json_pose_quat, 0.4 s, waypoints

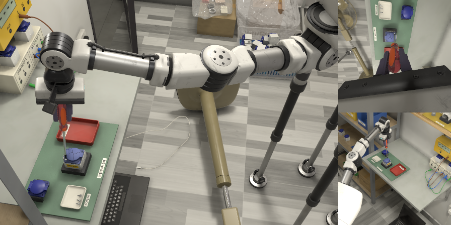R 967 -3 261, 16 -2 -99, 98 -15 16, 22. Base. Camera 883 662 1066, -18 -59 -79, -96 29 0
{"arm": {"position": [0.967, -0.003, 0.261], "rotation": [0.059, 0.755, 0.651, 0.054], "gripper": 0.022}, "base": [0.000, 0.000, 0.000]}

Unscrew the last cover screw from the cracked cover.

{"arm": {"position": [0.965, 0.000, 0.261], "rotation": [0.028, 0.959, 0.271, 0.076], "gripper": 0.000}}
